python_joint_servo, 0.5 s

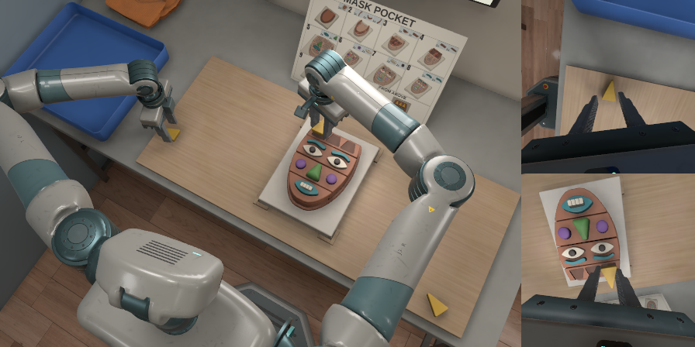R joints 86 9 -86 83 -95 92 -89, 630 40 129, 0 0 -100, 31 95 0, 35. L joints 88 76 -104 121 81 -77 -23, 458 434 55, 0 0 -100, 94 35 0, 49. Torso joints 693. Base. Camera 66 -211 1264, 30 26 -92, 51 -86 -8
right.servo_j([1.494, 0.162, -1.501, 1.448, -1.661, 1.612, -1.549])
right.gripper.move(0.035)
left.servo_j([1.543, 1.322, -1.813, 2.115, 1.421, -1.344, -0.404])
left.gripper.move(0.049)
torso.move(0.693)
base.move(0.000, 0.000, 0.000)

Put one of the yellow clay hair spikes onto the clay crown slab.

right.servo_j([1.470, 0.163, -1.517, 1.444, -1.681, 1.591, -1.560])
right.gripper.move(0.029)
left.servo_j([1.502, 1.310, -1.826, 2.098, 1.388, -1.302, -0.400])
